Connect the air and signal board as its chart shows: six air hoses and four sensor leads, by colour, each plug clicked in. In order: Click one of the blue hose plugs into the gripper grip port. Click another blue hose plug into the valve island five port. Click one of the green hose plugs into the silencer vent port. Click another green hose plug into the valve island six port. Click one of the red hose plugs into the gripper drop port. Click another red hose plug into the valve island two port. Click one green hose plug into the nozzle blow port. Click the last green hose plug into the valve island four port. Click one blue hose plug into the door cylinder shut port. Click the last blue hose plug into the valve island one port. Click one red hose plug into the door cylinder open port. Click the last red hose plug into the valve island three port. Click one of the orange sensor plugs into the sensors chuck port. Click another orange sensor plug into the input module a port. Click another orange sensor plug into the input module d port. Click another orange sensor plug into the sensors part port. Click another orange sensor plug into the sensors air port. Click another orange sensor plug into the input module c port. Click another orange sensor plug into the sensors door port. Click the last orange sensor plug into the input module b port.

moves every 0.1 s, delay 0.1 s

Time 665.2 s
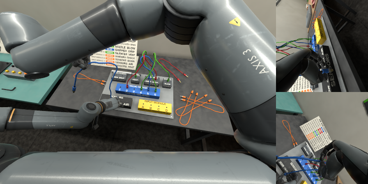C557 R446583340535594500500500600000t517535608i524551609m506545563r486542556e520520305 L455660332477582553406494468024t517473623i525433624m506433624r486433621e378566274 E500557

L499502502
hold
L500500500
hold
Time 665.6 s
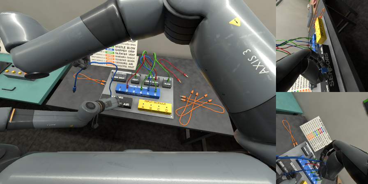C557 R446583340535594500500500600000t517535608i524551609m506545563r486542556e520520305 L455661333478583552406495467024t517473623i525433624m506433624r486433621e378566274 E500557

Lt500498500i500502500m500503500r500503500
Lt500496500i500504500m500505500r500505500
Lt500496500r500506500
Lt500496500i500504500m500505500r500506500
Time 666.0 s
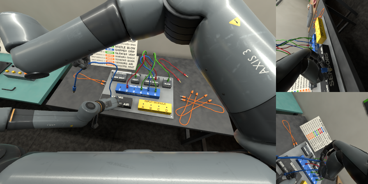C557 R446583340535594500500500600000t517535608i524551609m506545563r486542556e520520305 L455661333478583552406495467018t517471623i525435624m506436625r486436621e378566274 E500557

Lt500496500i500504500m500505500r501506500
Lt500496500i500504500m500505500r501506500
Lt500496500i500504500m500505500r501506500
Lt500501500i500504500m500499500r501506500
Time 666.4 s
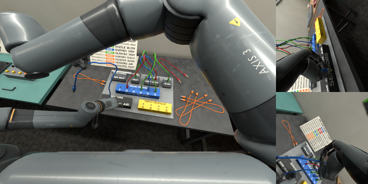C557 R446583340535594500500500600000t517535608i524551609m506545563r486542556e520520305 L455661333478583552406495467011t517468624i525440625m506441625r487443621e378566273 E500557

Li500505500m500499499
Li500505500
Li500505500
Lt500493499i500502499m500501500
